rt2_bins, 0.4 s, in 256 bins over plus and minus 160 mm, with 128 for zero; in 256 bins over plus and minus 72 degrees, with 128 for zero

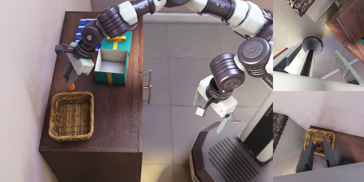R 752 -443 1060, 57 -5 -82, -8 -100 0, 26. L 444 -44 1130, 0 0 -100, 0 -100 0, 104. Camera 883 216 1975, -30 -45 -84, -84 54 1

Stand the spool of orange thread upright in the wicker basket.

0 128 128 121 128 128 128 198 127 128 120 128 128 128 0
